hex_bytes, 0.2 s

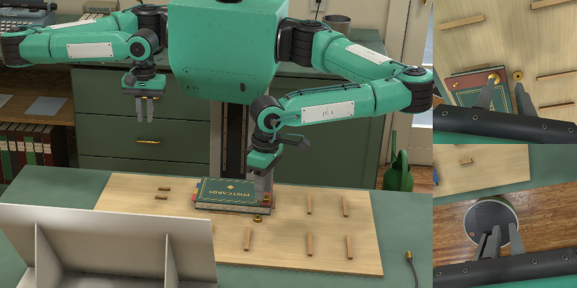R -183 761 1648, 0 100 1, -99 0 11, 15. L 129 838 1390, 0 100 0, -47 0 -88, 36. Base. Camera 915, 1 45 89, 100 -2 0

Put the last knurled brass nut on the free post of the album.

800800800800800800DCB7FF8508168007FE36FABC800800800
